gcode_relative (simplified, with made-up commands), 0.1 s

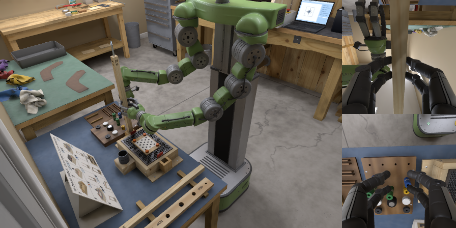R 405 -399 789, 0 0 -100, 1 100 0, 33, tips 19 -25 147, 18 25 146, -18 25 147, -18 -25 147. L 491 -273 936, -2 -100 1, 100 -2 1, 21, tips 18 18 145, 18 -19 146, -18 -18 146, -18 19 146. Base. Camera 990 748 1663, -50 -63 -60, -75 66 -6

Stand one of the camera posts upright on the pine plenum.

T1 G91 G1 X0.0 Y0.0 Z0.0 A0.0 B0.0 C0.0 S33.5
T2 G91 G1 X0.3 Y0.0 Z-6.7 A0.0 B0.0 C0.0 S5.9
T2 M100 (index) 0.0 0.5 -1.1
